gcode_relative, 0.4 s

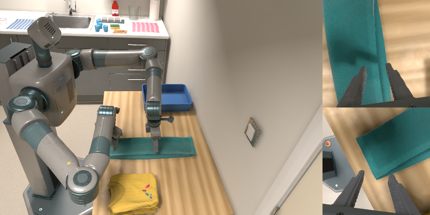R 382 -92 872, -5 20 -98, 93 -34 -12, 55. L 612 -24 848, 10 2 -99, 28 -96 0, 44. Base. Camera 704 -914 1798, -7 79 -61, 98 16 8

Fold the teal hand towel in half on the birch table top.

T1 G91 G1 X-0.6 Y-0.4 Z-4.0 A1.6 B-2.9 C14.4 S55.4
T2 G91 G1 X-18.8 Y-5.5 Z-20.4 A-1.2 B2.8 C0.0 S40.4
